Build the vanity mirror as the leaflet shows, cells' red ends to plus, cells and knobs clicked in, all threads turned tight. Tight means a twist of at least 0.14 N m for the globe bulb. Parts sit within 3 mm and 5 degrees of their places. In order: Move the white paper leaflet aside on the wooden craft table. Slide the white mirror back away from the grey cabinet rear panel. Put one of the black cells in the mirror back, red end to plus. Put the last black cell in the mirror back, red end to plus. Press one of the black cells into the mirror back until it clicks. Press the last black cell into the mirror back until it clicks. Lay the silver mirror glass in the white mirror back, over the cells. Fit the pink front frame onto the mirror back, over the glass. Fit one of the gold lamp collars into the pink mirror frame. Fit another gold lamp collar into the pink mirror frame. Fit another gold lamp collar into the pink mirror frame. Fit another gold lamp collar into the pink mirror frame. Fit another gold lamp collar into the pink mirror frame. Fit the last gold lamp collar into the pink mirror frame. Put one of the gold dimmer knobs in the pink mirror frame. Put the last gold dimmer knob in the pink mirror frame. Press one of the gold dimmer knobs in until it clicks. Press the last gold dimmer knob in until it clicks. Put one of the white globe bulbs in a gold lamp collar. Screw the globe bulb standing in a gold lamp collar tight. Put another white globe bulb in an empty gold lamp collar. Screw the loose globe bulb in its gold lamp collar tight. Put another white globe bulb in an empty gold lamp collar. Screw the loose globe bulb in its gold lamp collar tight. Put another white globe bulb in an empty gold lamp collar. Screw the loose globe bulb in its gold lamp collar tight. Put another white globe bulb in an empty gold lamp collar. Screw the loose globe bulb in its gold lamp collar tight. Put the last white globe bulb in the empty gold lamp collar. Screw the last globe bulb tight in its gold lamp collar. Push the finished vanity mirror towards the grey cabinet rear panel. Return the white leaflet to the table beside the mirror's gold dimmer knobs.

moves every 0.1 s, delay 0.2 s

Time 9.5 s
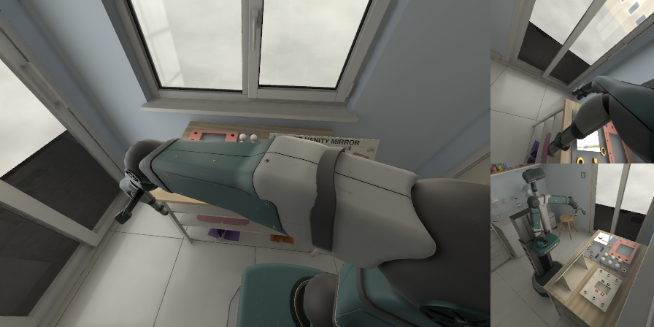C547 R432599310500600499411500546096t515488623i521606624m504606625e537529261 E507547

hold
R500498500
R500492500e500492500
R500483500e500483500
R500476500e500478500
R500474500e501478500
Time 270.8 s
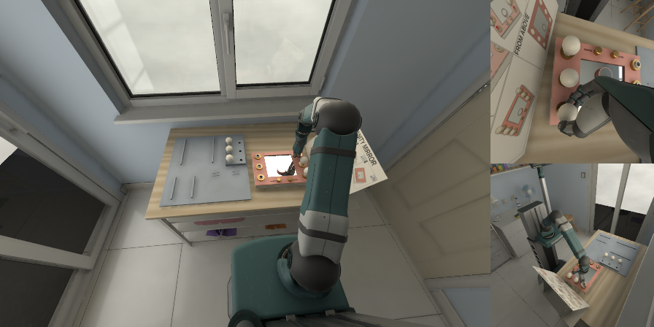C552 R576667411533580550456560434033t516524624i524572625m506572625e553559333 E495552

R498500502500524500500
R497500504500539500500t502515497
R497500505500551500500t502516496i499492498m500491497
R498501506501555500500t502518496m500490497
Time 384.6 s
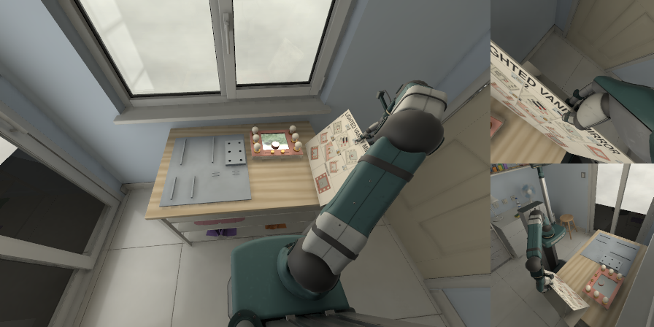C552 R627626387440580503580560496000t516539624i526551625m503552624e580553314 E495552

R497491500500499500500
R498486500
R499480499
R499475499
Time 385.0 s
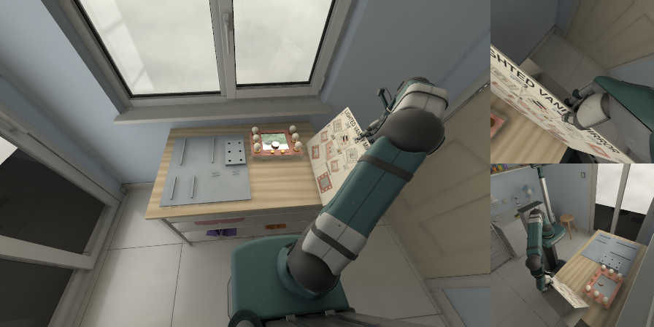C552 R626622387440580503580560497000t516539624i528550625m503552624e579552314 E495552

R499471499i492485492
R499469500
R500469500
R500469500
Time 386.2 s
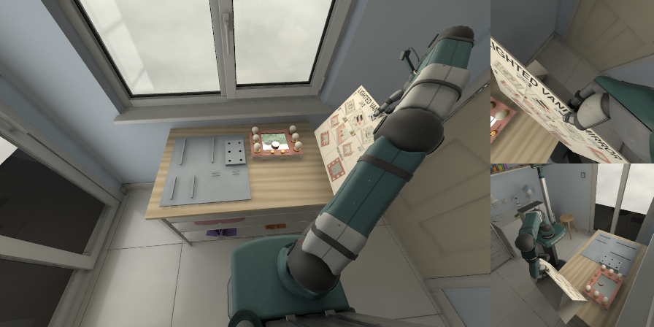C552 R626592387440580503580560497000t514539624i521552625m503551624e579552314 E495552

hold
hold
R500500499t503530485
hold
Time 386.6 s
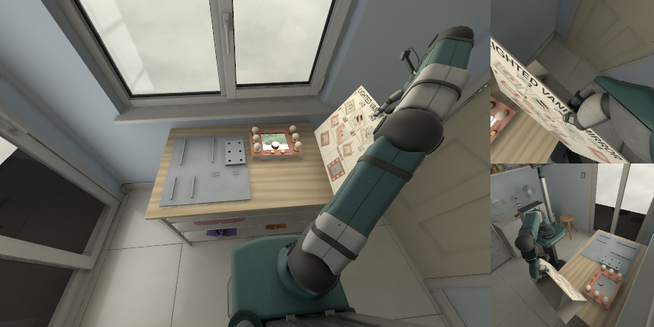C552 R626592387440580503580560497000t514539624i521552625m503551624e579552314 E495552

hold
hold
R489498497500492501500
R478497494500483501500
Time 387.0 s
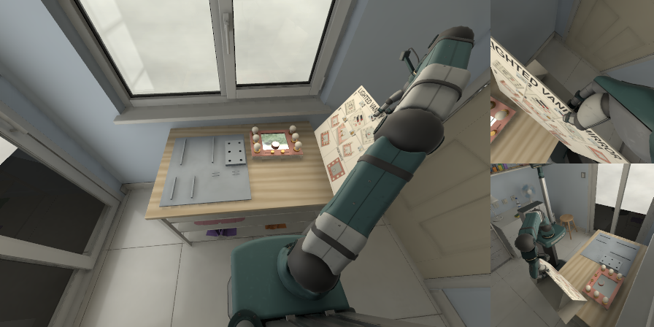C552 R626592386440580503580560497000t514539624i521552625m503551624e579552314 E495552

R473496493500480500500
R474496493500480500500
R476497493499480501500t502530485m502489494
R476497493499480501500
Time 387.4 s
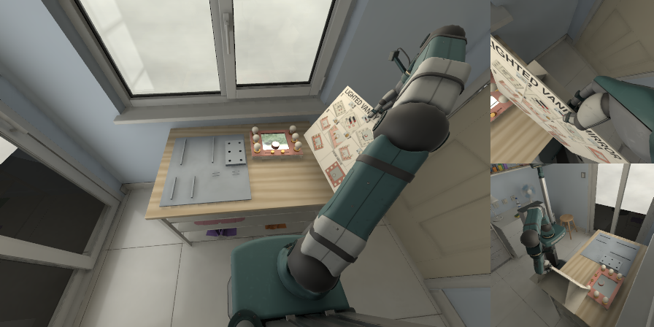C552 R616591383442580487578560518000t514539624i521552625m503551624e572546310 E495552

R475497494500480500500
R475496494500481500500
R475497495500481501500m503488494
R475498496499480501500
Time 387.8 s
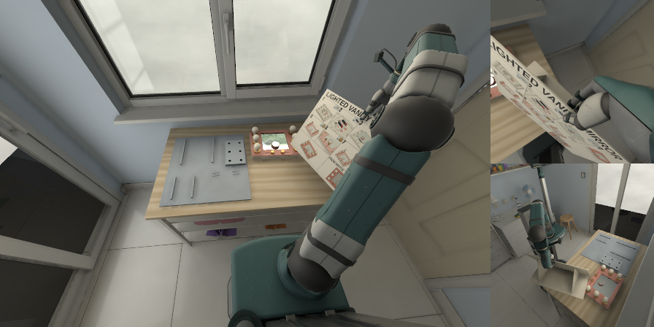C552 R606590380448580471570560540000t513539624i521552625m502552624e566541306 E495552

R475499497500480501500
R475499497500480500500
R474499497500481501500
R475499498500481501500
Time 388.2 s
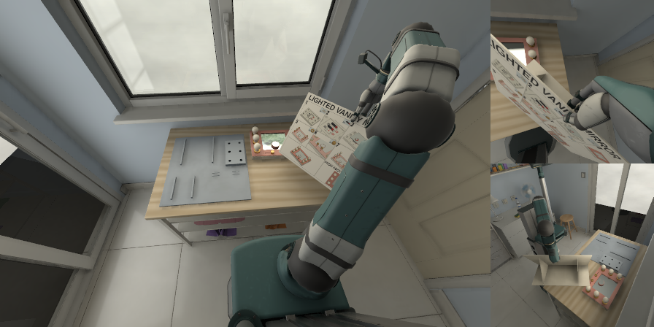C552 R595590378459580456555560558000t513539624i521552625m502551624e561537303 E495552

R475501499500480501500
R474501500500480501500
R474501500499481501500
R474502501500481501500
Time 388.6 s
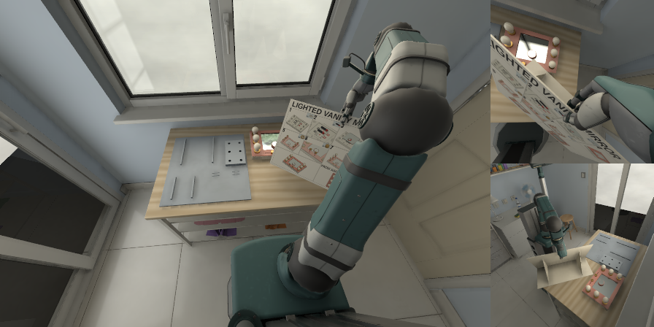C552 R585591377473580446535560572000t513539624i521552625m502551624e556535301 E495552

R475502501500480500500
R474502501500480500500t501530485
R474504501500481500500
R475507501499481501500
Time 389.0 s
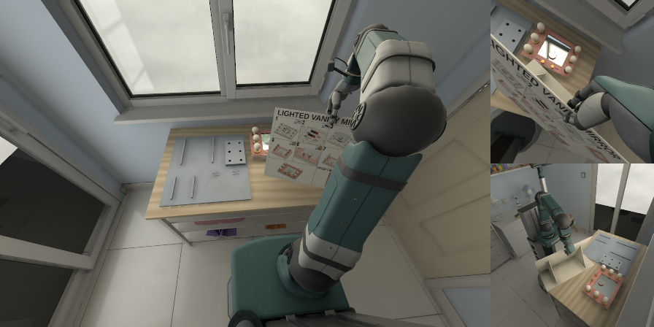C552 R575592377490580441513560579000t513539624i521552625m502551624e551534300 E495552

R478514501499483501500
R482521502500486500500
R488526502500492500500
R494529501500497500500
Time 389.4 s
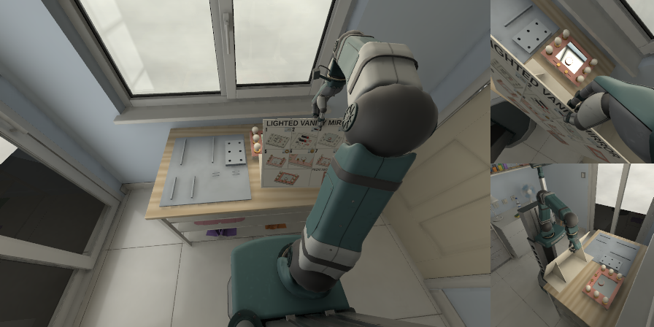C552 R566598377505580440493560580000t513539624i521552625m502552624e548533299 E495552

R498530501
R499529501
R498528502
R498525502500499500500
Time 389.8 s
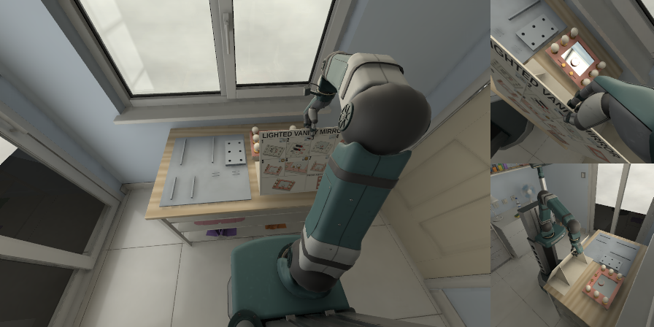C552 R564611378507580440491560579000t513539624i521552625m502552624e548534301 E495552

R499516501
hold
hold
hold
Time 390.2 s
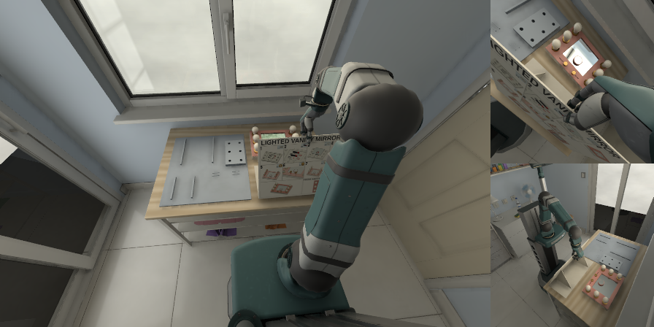C552 R564618378507580440490560579000t513539624i521552625m502552624e548535303 E495552

hold
hold
R502504501
R504508502
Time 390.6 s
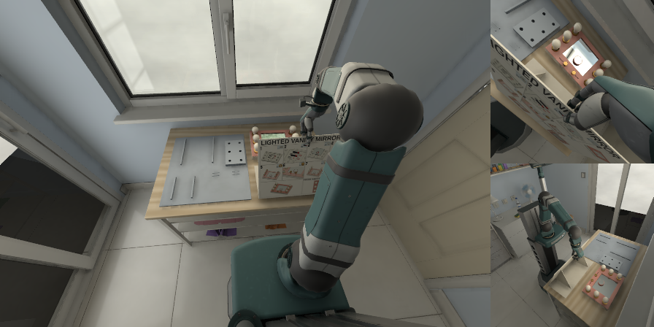C552 R564618378507580440490560579000t513539624i521552625m502552624e548535303 E495552

R505510503
R503508502
R501506502
R501505502
